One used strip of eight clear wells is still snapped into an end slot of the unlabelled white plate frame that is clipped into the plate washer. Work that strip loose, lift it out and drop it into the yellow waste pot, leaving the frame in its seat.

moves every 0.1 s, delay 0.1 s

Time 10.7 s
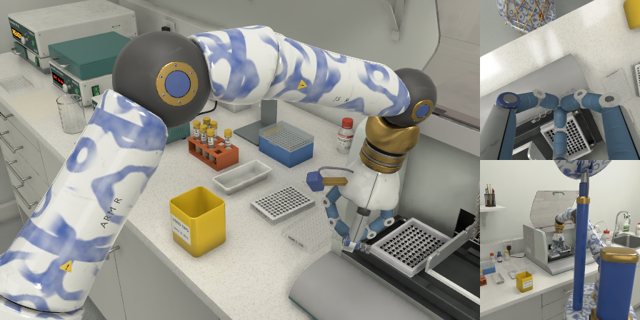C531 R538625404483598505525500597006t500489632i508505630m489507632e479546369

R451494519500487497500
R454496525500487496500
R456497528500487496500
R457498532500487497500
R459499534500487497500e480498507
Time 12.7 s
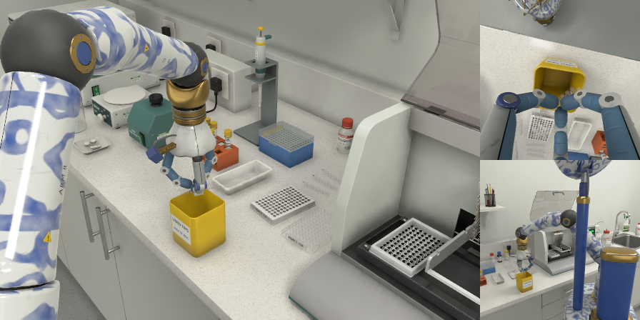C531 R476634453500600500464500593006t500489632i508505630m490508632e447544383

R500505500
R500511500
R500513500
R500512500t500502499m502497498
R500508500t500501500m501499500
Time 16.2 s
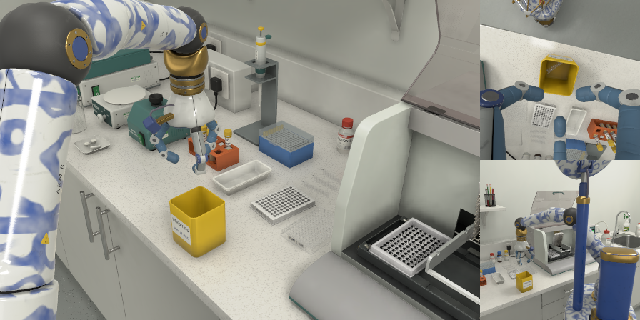C531 R476620454500600500464500593048t500468633i528516633m473516633e447541380

done
